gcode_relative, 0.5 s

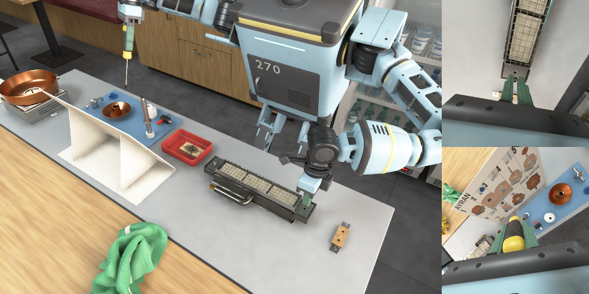R 394 -408 380, 33 1 -95, -46 -87 -17, 29. L 406 258 92, -1 0 -100, -100 1 1, 10. Base. Camera 1006 387 802, -60 -43 -67, -57 82 -1

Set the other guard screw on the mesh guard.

T1 G91 G1 X0.0 Y0.0 Z0.0 A0.0 B0.0 C0.0 S0.3
T2 G91 G1 X-0.2 Y-1.6 Z-20.1 A0.0 B0.0 C0.0 S0.0
